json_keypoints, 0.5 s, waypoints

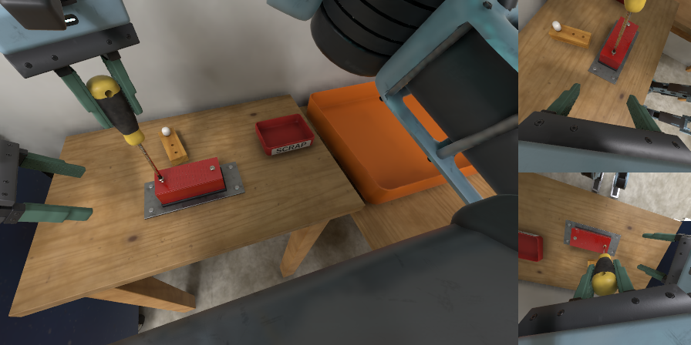R 476 90 220, -4 1 -100, -48 88 2, 31. L 452 207 107, 14 -55 -82, -97 -26 1, 85. Base. Camera 198 -22 399, 56 -17 -81, -30 -96 0
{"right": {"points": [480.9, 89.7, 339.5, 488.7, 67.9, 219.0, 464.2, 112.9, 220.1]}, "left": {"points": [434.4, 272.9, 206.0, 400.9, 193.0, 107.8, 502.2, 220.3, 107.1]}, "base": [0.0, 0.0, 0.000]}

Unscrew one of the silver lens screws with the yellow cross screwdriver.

{"right": {"points": [480.5, 91.6, 338.0, 482.9, 83.8, 217.9, 469.7, 98.8, 218.3]}, "left": {"points": [435.0, 272.8, 205.7, 401.5, 192.9, 107.5, 502.8, 220.1, 106.8]}, "base": [0.1, 0.2, 0.000]}
